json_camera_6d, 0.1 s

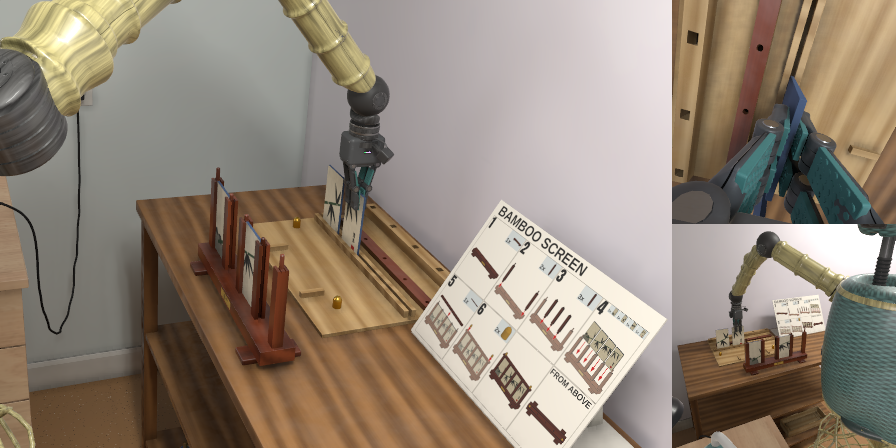R 43 -55 1778, -10 90 43, -91 9 -40, 4. Base. Camera 849, 10 -90 -43
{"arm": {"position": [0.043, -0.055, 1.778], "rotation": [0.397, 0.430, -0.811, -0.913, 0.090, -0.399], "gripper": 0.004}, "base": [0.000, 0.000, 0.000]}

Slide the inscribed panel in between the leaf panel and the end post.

{"arm": {"position": [0.044, -0.064, 1.773], "rotation": [0.397, 0.430, -0.811, -0.913, 0.091, -0.398], "gripper": 0.000}, "base": [0.000, 0.000, 0.000]}
